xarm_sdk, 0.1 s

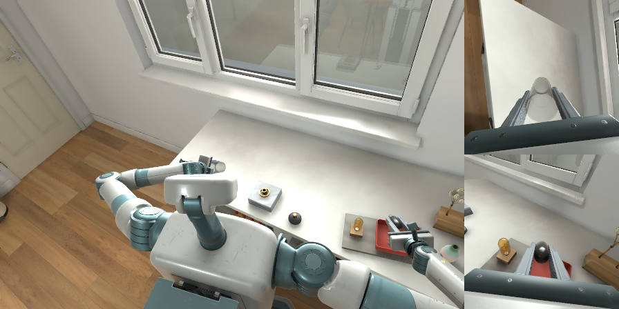R 476 -498 147, 80 22 -55, 29 -96 4, 31. L 604 311 135, 67 1 -74, 74 -15 66, 58. Camera -223 -262 1260, 60 33 -73, 31 -93 -17
right.set_servo_cartesian([475.5, -498.0, 146.8, 175.7, -56.5, 20.5])
right.set_gripper_position(206)
left.set_servo_cartesian([604.3, 311.1, 135.3, 138.3, -6.0, 84.1])
left.set_gripper_position(384)

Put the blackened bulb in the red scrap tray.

right.set_servo_cartesian([470.2, -523.0, 126.1, 178.3, -58.9, 17.3])
right.set_gripper_position(167)
left.set_servo_cartesian([604.2, 311.2, 135.6, 138.2, -5.9, 84.2])
left.set_gripper_position(331)
